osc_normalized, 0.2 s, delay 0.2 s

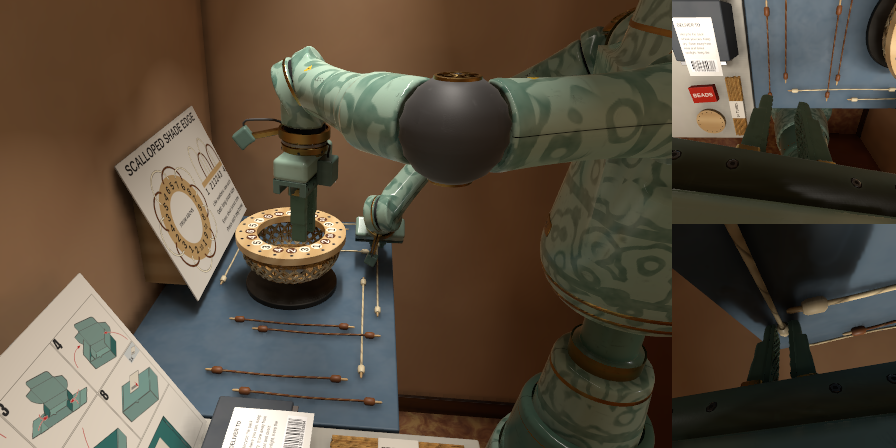R 491 -261 18, 17 -67 -72, 97 25 0, 11. L 502 227 295, 0 1 -100, 0 -100 -1, 24. Base. Camera 261 865 651, 26 -85 -46, -95 -30 3

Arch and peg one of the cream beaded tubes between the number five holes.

[0.000, 0.003, 0.071, 0.040, 0.009, 0.000, 1.00, 0.000, 0.000, 0.000, 0.000, 0.000, 0.000, 0.55, 0.000, 0.000, 0.000]
